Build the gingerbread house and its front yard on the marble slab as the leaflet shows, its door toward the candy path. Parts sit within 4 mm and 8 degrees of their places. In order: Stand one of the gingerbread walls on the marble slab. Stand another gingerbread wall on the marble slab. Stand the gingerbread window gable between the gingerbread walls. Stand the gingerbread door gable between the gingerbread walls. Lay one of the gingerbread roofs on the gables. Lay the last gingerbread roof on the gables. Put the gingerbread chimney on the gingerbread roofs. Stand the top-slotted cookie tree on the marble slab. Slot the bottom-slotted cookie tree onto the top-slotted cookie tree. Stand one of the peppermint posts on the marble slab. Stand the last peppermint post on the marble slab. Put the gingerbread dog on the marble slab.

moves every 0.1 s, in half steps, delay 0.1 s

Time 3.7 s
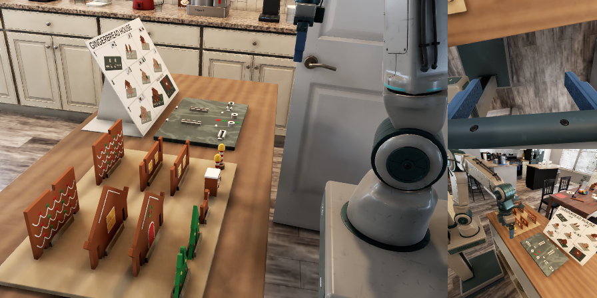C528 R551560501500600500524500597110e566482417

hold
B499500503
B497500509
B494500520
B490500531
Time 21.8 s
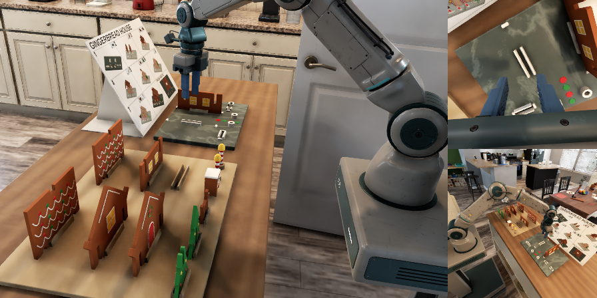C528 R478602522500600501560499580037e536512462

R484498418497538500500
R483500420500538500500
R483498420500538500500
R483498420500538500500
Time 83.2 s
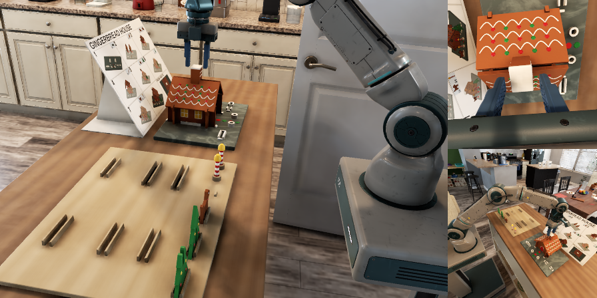C528 R483580537500600500598500482044e545511475

R504492401500500500493
R504508385
R503512382
R505514384
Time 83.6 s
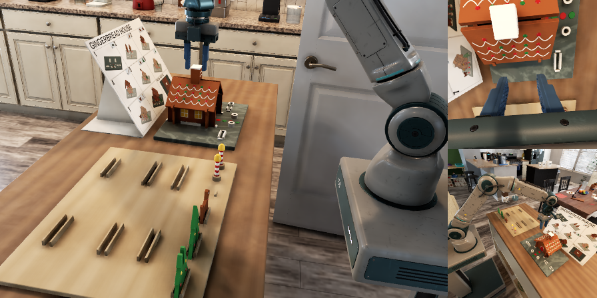C528 R483580519500600501598500482037e549502465

R505514384
R505514384e529468452
R505514384
R505514386
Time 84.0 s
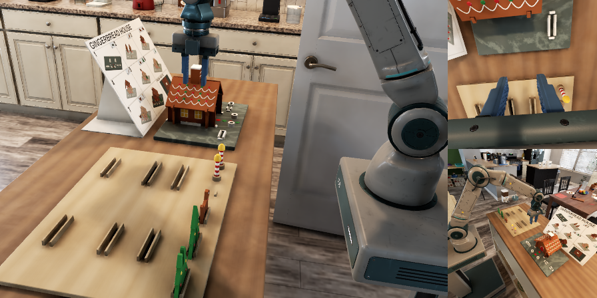C528 R484583492500600501598500482037e556493451

R505514384
R504514385
R504514385
R505514384
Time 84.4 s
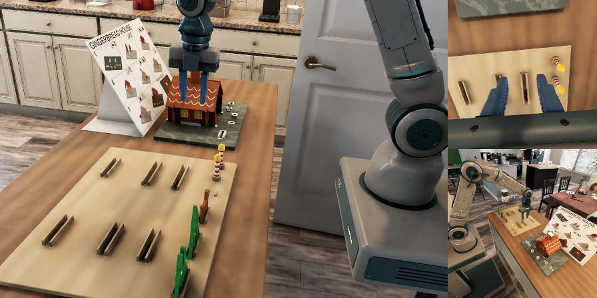C528 R484586469500600501598500482037e560489442

R503514382
R505516384
R504516385498498499500
R505514384
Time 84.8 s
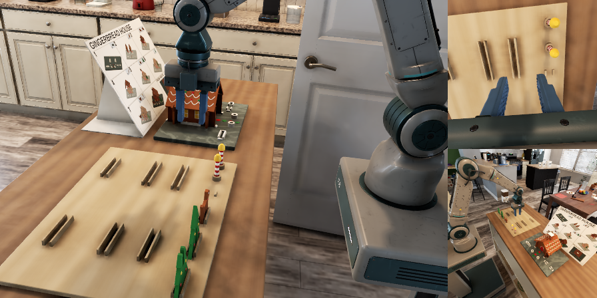C528 R485589445500600501598500482037e561488435

R505514384
R504514385
R504516385
R504514385
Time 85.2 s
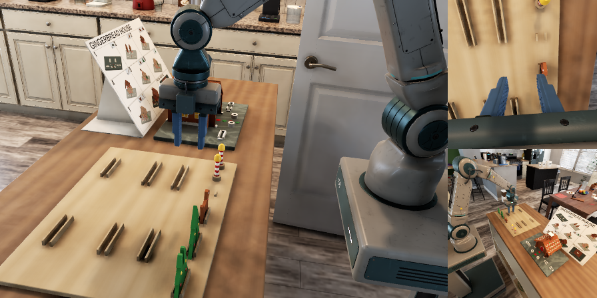C528 R485592421501600501598499483037e561488427

R505514384
R505514384
R505516384
R504516385
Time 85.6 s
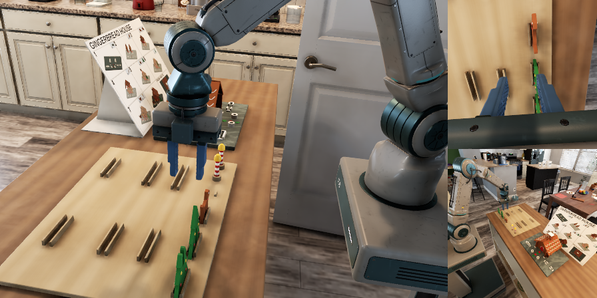C528 R486595398501600501598499483037e558491419

R504516385
R504516388
R505520394
R503528420e478524466
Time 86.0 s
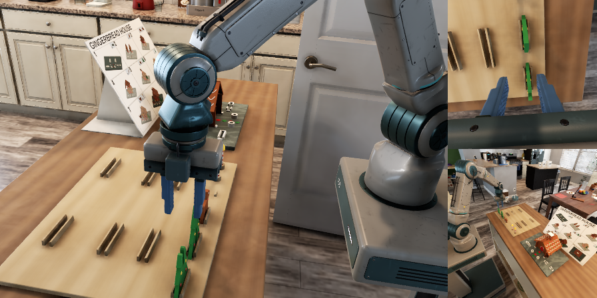C528 R486599375501600501598500483037e554495409

R501530448
R501520478
hold
R500502500
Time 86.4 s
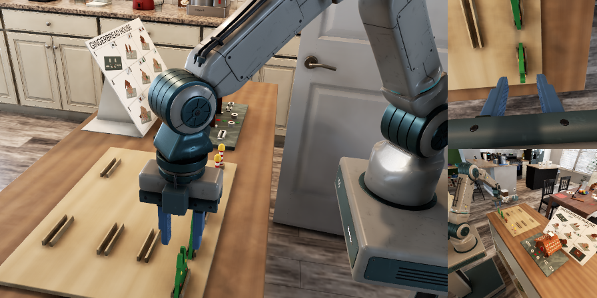C528 R487603368501600501598500483037e551498406

R499500502
hold
hold
hold
hold
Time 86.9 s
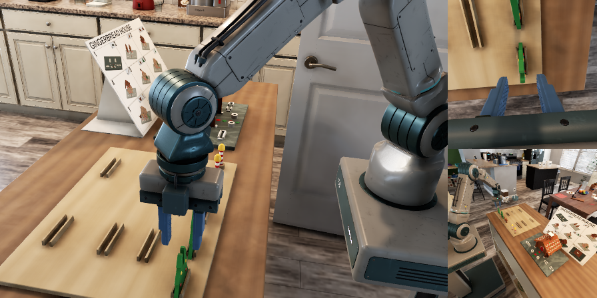C528 R487603368500600501598500483037e551498406

hold
R500512503
R500526503
R500540503
R500542500500500500486
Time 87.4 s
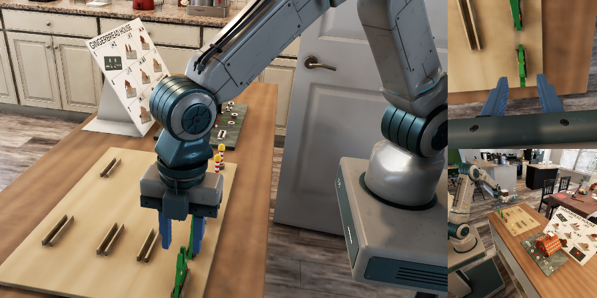C528 R487608368501600501598500483037e550499405

R500538500
R500530500
R500518500
hold
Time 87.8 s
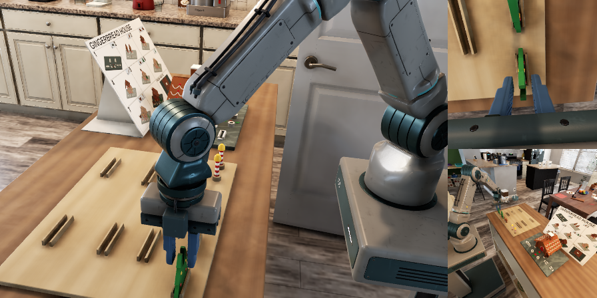C528 R487614368501600501598499483023e547502404

hold
R500498500500500500477
hold
hold
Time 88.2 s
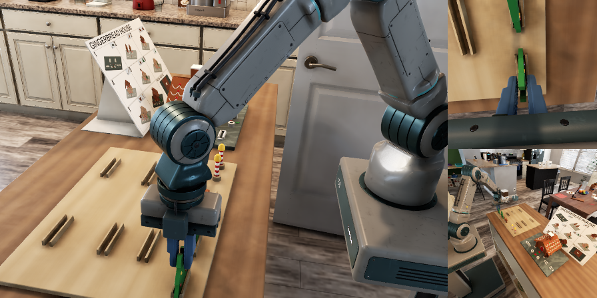C528 R487614368501600501598500483006e547502403

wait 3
R502484501
R502464501
R500438503
R501420506
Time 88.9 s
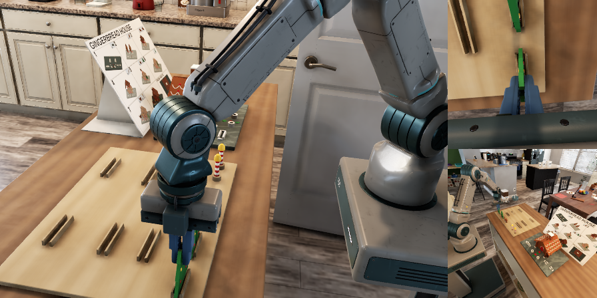C528 R487609368500600501598500483006e550499405

R502406517
R503400532
R507410558
R510430580
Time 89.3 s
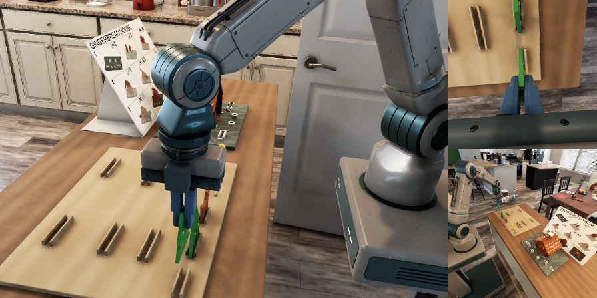C528 R487590373500600501598500483005e558492411

R511460598
R511482608503500500500
R512496614
R512500614
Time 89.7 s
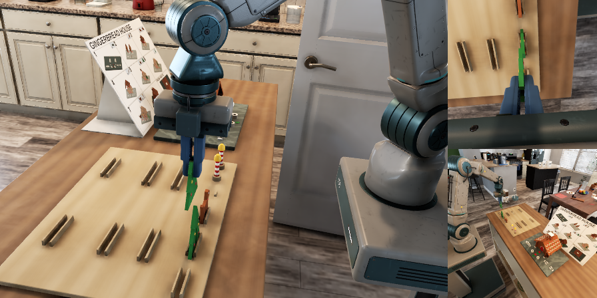C528 R490583393500600501598500483005e566487420

R514500615503500500500
R513500612
R513500612
R512500614501500498500
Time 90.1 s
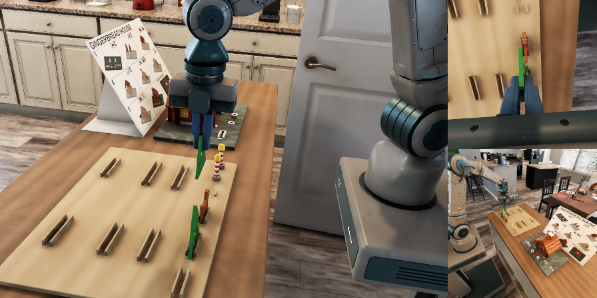C528 R492583413500600502598500483005e570485425

R512500614
R513500612503500500500
R513500612
R513500612503500500500
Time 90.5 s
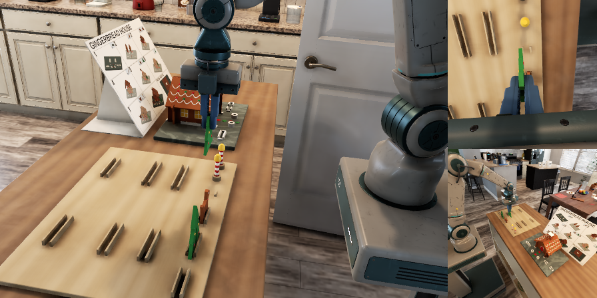C528 R496583439501600503599500483005e573483432

R512500614
R512500614503500500500
R514500615503502500500
R512500614
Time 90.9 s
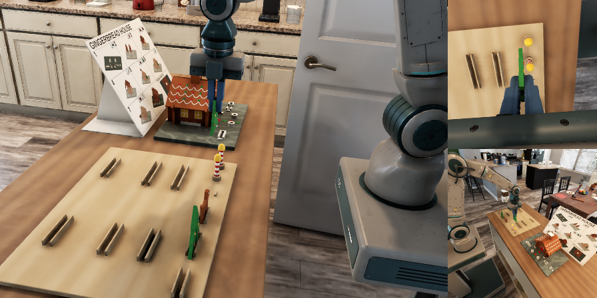C528 R498583459501600504599499483005e573483436

R513500612503500500500
R513500612
R513500612503500500500
R512500614
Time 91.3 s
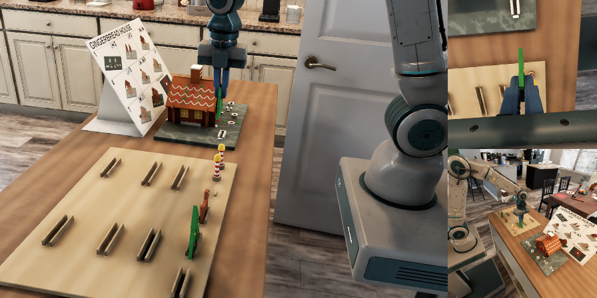C528 R501583485501600505598499483005e569486443

R512500614503500500500
R514500615
R512498614503500500500
R512500614e479522554
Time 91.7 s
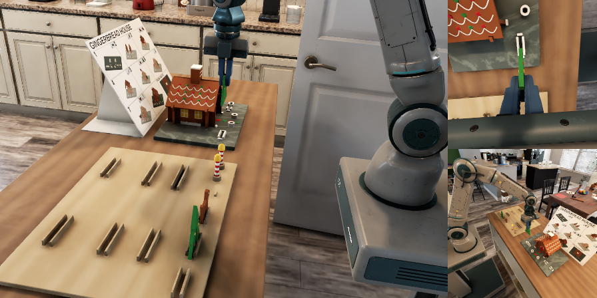C528 R504583508502600506598499482005e563489452

R513500612503502500500
R515500614
R513500612504500501500
R513502612
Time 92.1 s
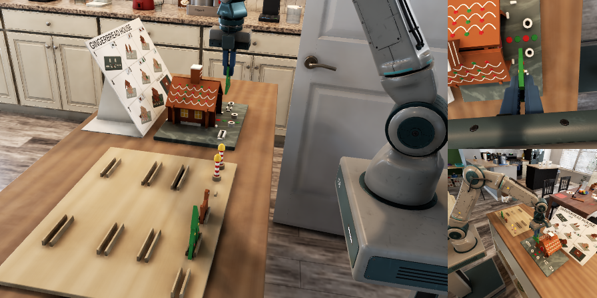C528 R507583531502600507598499482005e558495464

R513504612
R512510611
R509532602
R510558587503500500500
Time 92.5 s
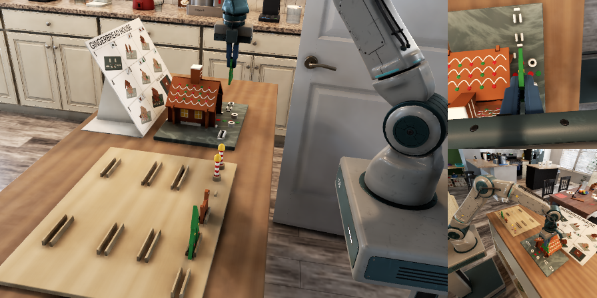C528 R510584551502600508598499482005e555503475

R507584560
R504594538
R501584516
R501562506
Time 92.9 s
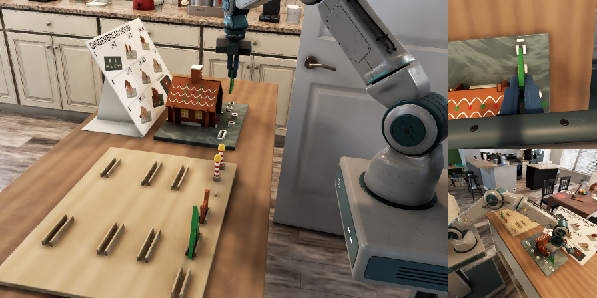C528 R511601565503600509598499482005e551515487

R500532500
R500510500
hold
hold
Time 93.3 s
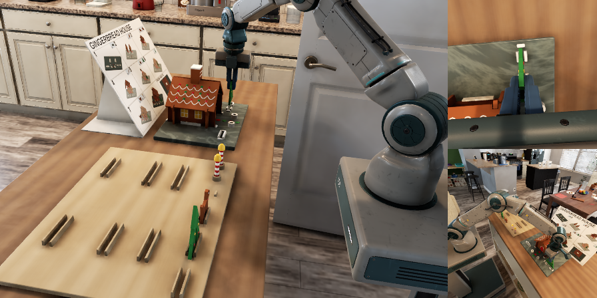C528 R512607566502600509598499482005e550517488

hold
hold
R498500499
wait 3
R501510498
R503518500
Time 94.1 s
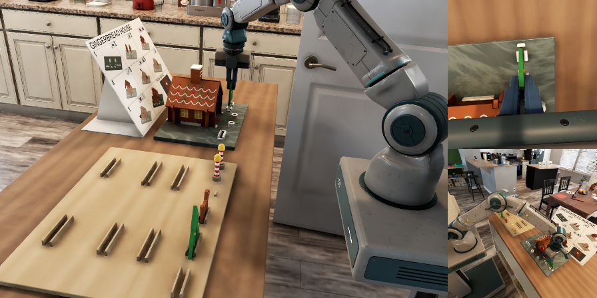C528 R511608566502600509598499482005e550517488

R501522498
R501518498
R499512494
R499506494
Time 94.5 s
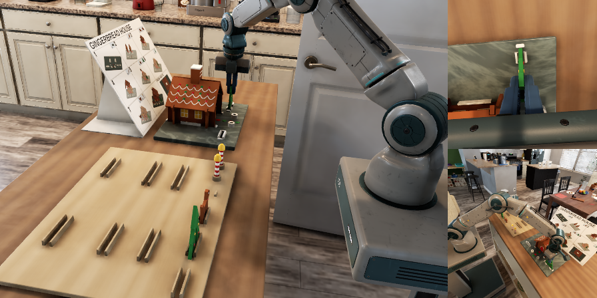C528 R512612565503600509598499482005e549518489

R500502497494500501500
R500504503490500503500
R500506503486500502500
R500506503488500503500
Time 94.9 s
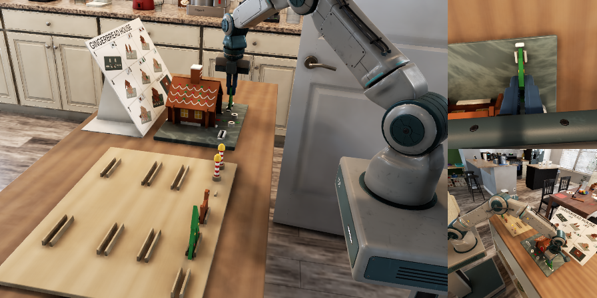C528 R512613565501600504598499482005e550520491

R500504503492500501500
hold
hold
R501500498500500500515
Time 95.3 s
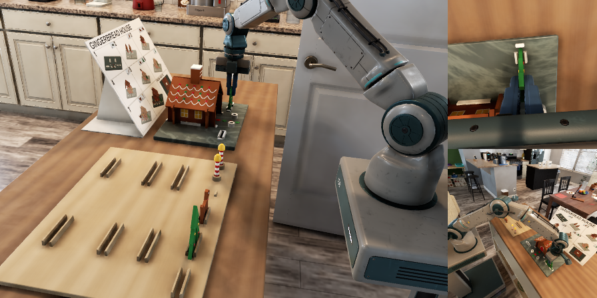C528 R512613566501600500598499482005e550522493

hold
hold
hold
R500498500
R500484500
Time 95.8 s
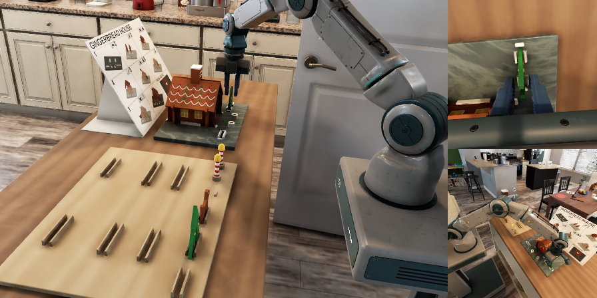C528 R512613566501600500598499482020e550522493

R500464500
R500438500
R500420497500500500516
R497406480
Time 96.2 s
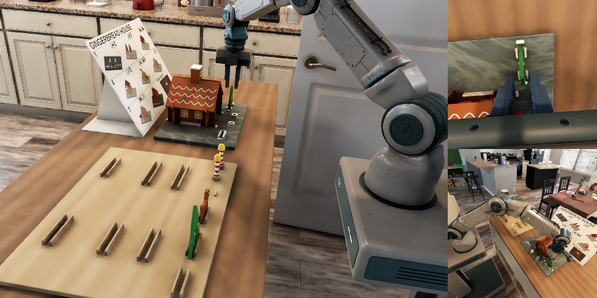C528 R512604566501600500598499482020e551519492

R496404462
R493422432
R491448408
R488474393
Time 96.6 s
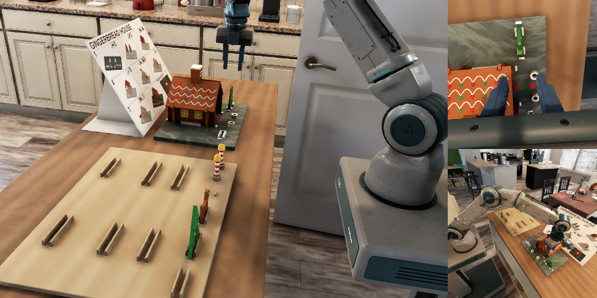C528 R510587553501600500598500482036e555506480

R488490386
R488498386
R486500385
R488498386
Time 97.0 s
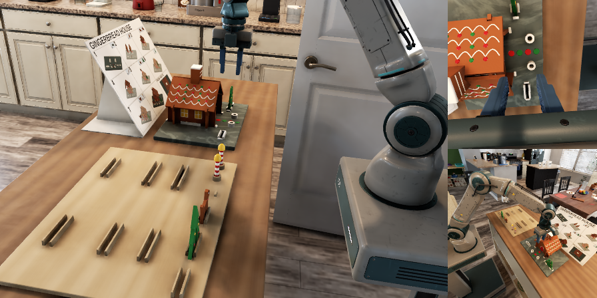C528 R507585530501600500598499482036e559496465

R488500386
R488500386
R486500385
R487498388
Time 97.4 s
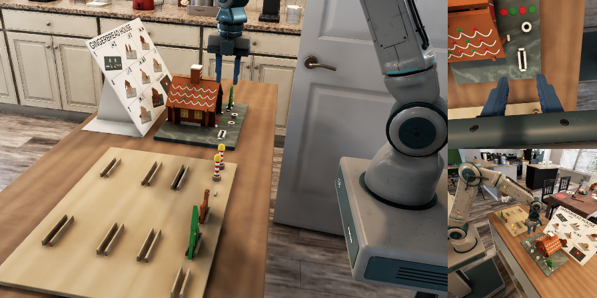C528 R504585507501600501598500482036e564489453

R490498387
R488500386
R488500386
R487500388
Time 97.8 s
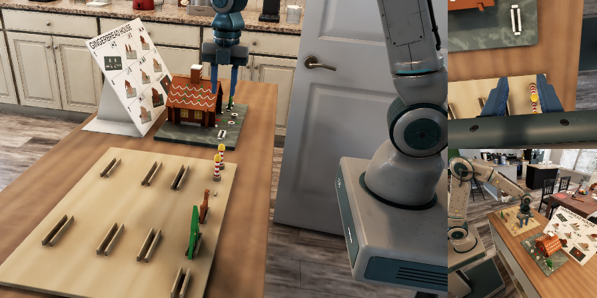C528 R502585484501600501598499482036e569485444

R487500388
R488500386
R488500386
R488500386
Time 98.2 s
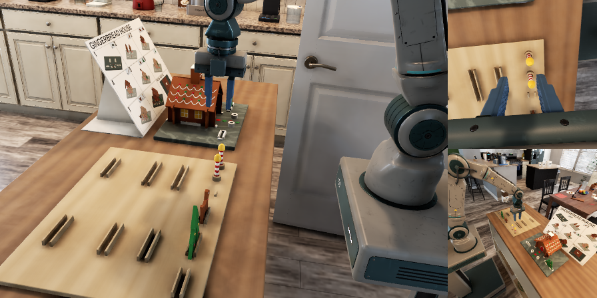C528 R499585464501600501598499482036e572484439

R488500386
R488498386
R488498386
R487500388
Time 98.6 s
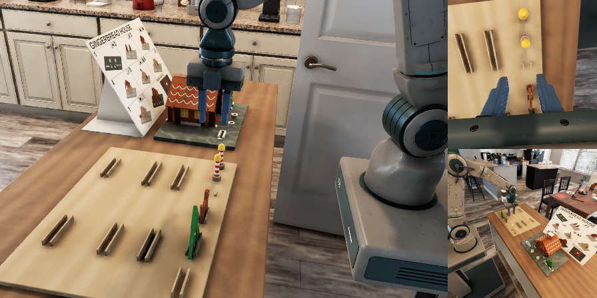C528 R497585441501600501598499482036e573483433

R488500386499498502500
R488500386
R488500386
R487504388
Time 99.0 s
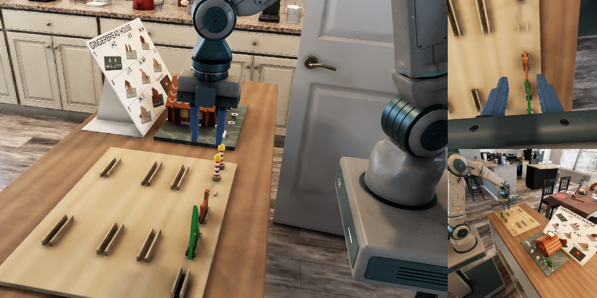C528 R493585415500600501598500483036e570484426

R487512390
R490532400
R492554417
R494562448
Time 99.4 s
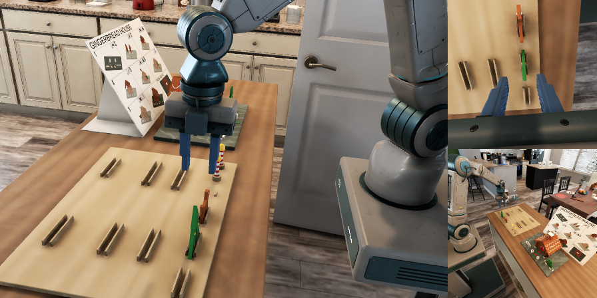C528 R491589396500600501598500483036e565487421

R497554478e467518490
R501532496
hold
hold
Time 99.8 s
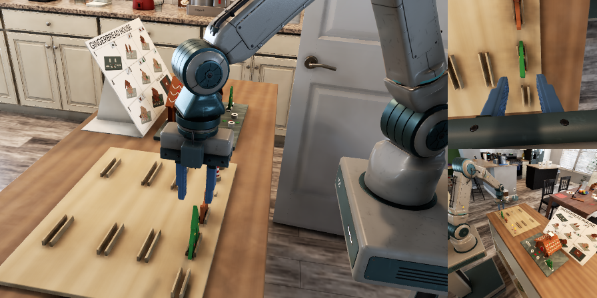C528 R491599391500600501598500483036e559490418

hold
R499520502
R499536502498500499486
R499540502
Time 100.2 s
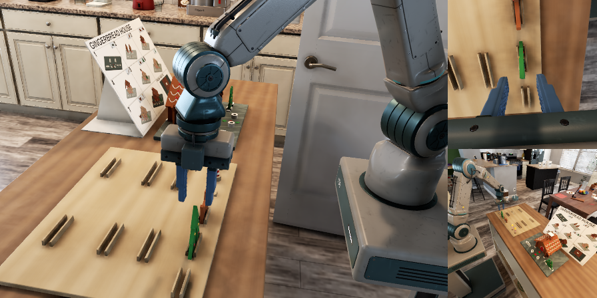C528 R491602391500600500599500483022e557491417

R499528502
R500516500
hold
R500500500
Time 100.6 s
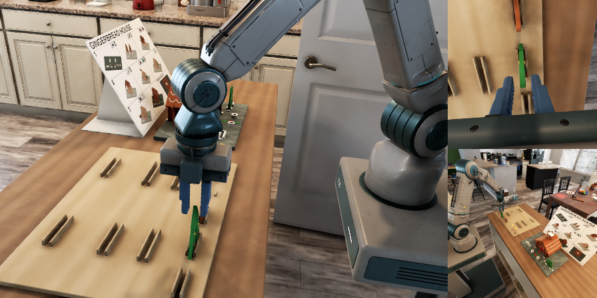C528 R490606391501600500598499483022e555493417

R502498501500500500477
hold
R500500500
hold
R500498500
R500484500
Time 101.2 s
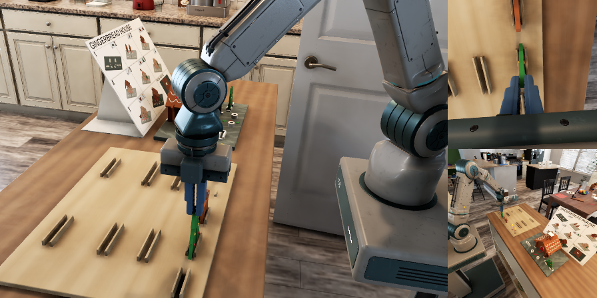C528 R491606391501600500598499483005e555493417

R500464500
R500438503
R499420504
R500404510
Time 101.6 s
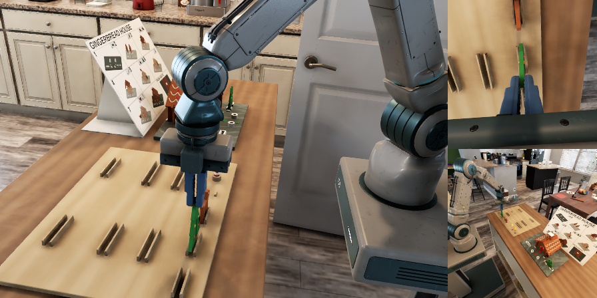C528 R490597392500600500598500483005e560489419

R502396517501496498500
R503394532501490498500
R506402549500482500500
R508426573500478500500
